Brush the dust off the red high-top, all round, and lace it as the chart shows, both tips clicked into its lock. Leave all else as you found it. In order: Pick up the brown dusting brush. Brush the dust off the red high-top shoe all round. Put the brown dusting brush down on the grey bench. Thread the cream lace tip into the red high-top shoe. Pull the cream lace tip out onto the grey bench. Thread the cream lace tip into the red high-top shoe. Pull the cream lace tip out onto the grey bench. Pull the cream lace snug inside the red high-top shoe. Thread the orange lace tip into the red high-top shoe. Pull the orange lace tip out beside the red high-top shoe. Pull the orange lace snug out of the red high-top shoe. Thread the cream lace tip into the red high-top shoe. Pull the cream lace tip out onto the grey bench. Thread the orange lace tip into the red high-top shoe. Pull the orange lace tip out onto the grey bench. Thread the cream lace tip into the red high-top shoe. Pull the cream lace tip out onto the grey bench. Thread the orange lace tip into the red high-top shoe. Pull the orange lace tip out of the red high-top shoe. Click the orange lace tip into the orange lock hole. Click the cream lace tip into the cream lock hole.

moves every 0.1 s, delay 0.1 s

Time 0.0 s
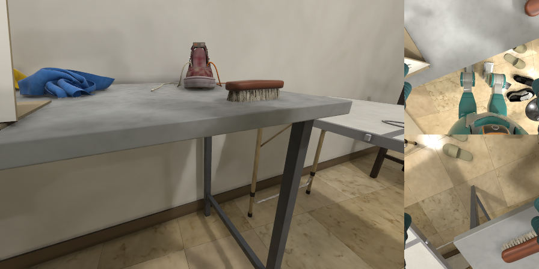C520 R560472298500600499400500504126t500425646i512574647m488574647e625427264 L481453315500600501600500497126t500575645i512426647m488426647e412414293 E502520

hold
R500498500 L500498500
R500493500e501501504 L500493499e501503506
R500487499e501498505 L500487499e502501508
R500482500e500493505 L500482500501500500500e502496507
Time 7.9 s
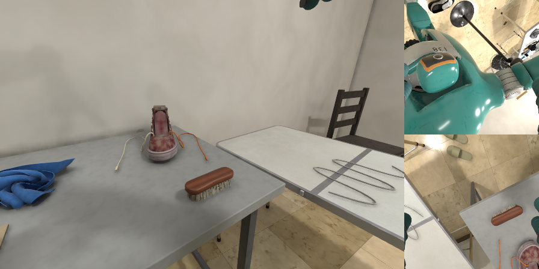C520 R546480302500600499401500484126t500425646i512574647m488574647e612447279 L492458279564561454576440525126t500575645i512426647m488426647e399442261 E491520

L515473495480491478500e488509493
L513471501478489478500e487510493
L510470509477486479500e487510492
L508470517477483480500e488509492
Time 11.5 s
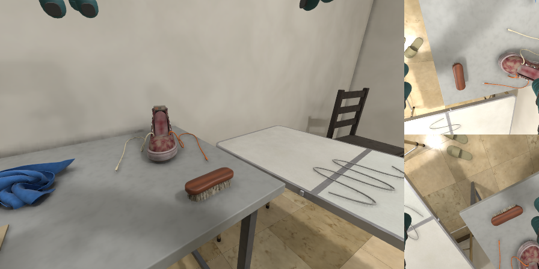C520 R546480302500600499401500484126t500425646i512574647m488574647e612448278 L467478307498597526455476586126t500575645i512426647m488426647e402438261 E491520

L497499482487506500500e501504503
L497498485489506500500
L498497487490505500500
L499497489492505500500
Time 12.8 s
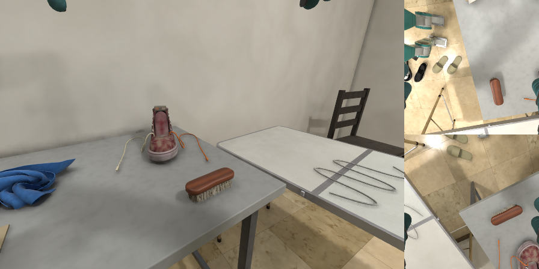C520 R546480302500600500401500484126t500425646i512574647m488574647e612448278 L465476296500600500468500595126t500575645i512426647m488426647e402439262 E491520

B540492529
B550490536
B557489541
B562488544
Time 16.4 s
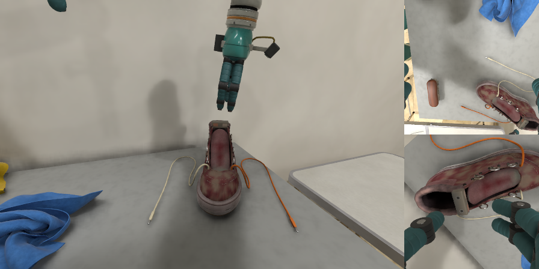C520 R515516358488598513484511402048t500464646i512529647m488529647e576465298 L465476296500600500468500595126t500575645i512426647m488426647e402439262 E491520

R494506511503493500500t500508498i500492498m500492498
Rt500503500i500499500m500499500
Rt500507499i500495499m500495499
R500500500t500515496i500490497m500490497
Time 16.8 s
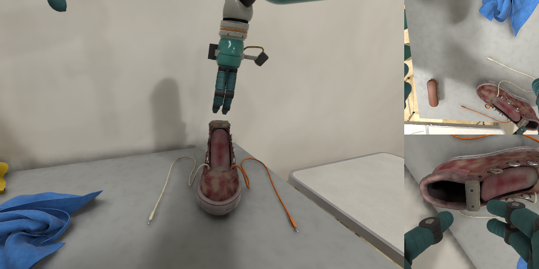C520 R512518362487598515493514401035t500472645i512524646m488524646e570467299 L465476296500600500468500595126t500575645i512426647m488426647e402439262 E491520

R500502500t500501501i500501501m500501501
R500509502
R501516503500499500500i500506502m500506502
R502522502
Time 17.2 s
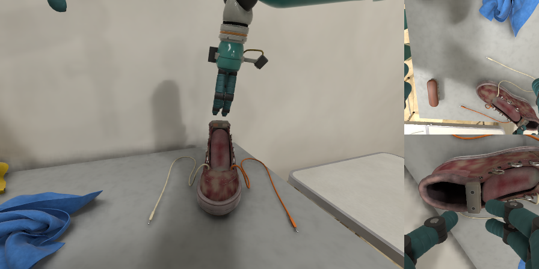C520 R513521363487598515493514401031t500475645i512523647m488523647e570468299 L465476296500600500468500595126t500575645i512426647m488426647e402439262 E491520

R501523502t500499500
R500517501
R500511500
hold
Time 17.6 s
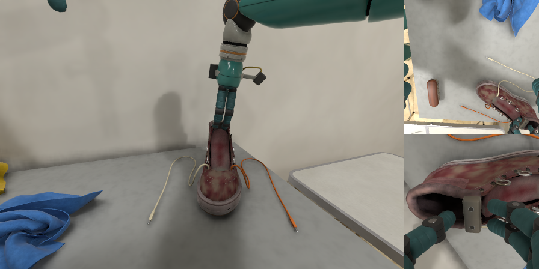C520 R513529363487598514494514401034t500474646i512525647m488525647e570473298 L465476296500600500468500595126t500575645i512426647m488426647e402439262 E491520

hold
R500500500
L500500500
Rt500505500i500496500m500496500
Ri500495500m500495500
Rt500505500i500495500m500495500
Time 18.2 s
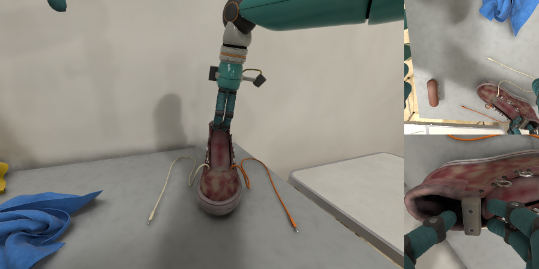C520 R513530363487598515494514401030t500476646i512523647m488523647e570473298 L465476296500600500468500595126t500575645i512426647m488426647e402439262 E491520

Rt500505500i500495500m500495500
Rt500505500i500495500m500495500
Rt500505500i500495500m500495500
Rt500505500i500495500m500495500
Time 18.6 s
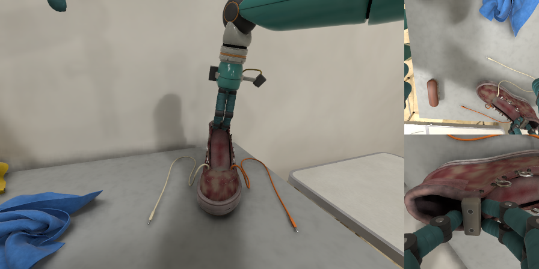C520 R513530363487598515494514401018t500482646i512517647m488517647e570473298 L465476296500600500468500595126t500575645i512426647m488426647e402439262 E491520

Rt500501500i500499500m500499500
Rt500513494i500490496m500490496
Rt500525487i500480491m500481491
Rt500533480i500473487m500474487
Rt500531481i500474487
Rt500532481i500473487
hold
Rt500531481
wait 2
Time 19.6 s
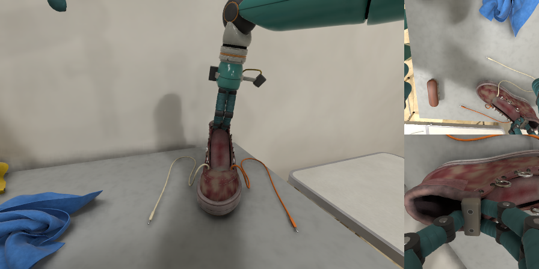C520 R513530363487598514494513401012t500486645i512515646m488514646e570473298 L465476296500600500468500595126t500575645i512426647m488426647e402439262 E491520

R500501500
R499501497501499501500
R498501493
R497502487500497500500
R495503481500496499500
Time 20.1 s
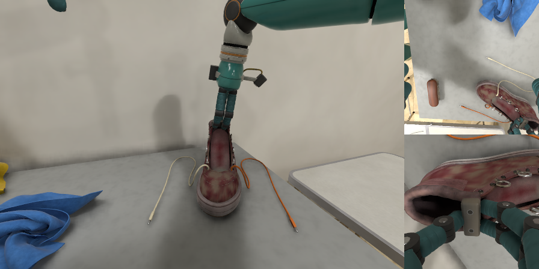C520 R513529362486598515495514401012t500485645i512515646m488514646e571473298 L465476296500600500468500595126t500575645i512426647m488426647e402439262 E491520

R495505476500495499500
R496505475500495500500
R495502477500495500500e514499498
R495504476499496500500e511499498
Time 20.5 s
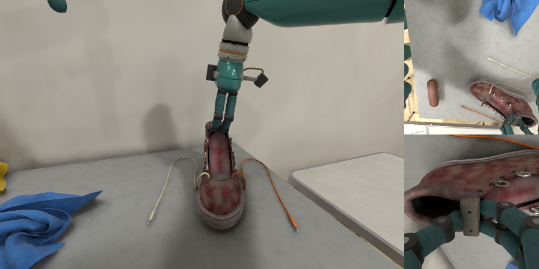C520 R511529354486598514501515401012t500485645i512514646m488513646e576474297 L465477296500600500468500595126t500575645i512426647m488426647e402439262 E491520

R495504477500496500500
R495504475500495500500i500476488m500477489
R495505475499495500500
R495503476499495500500
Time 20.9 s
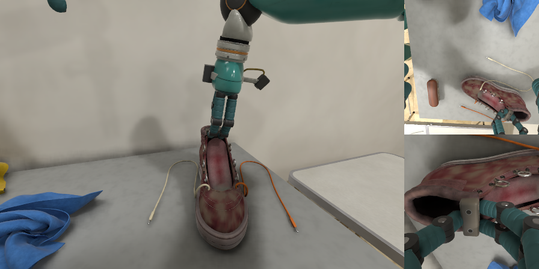C520 R509529344485598514508515401012t500484645i512514646m488513646e581473297 L465477296500600500468500595126t500575645i512426647m488426647e402439262 E491520

R495504476500495500500
R495503475500496500500
R495503476500496500500
R495504477500496500500
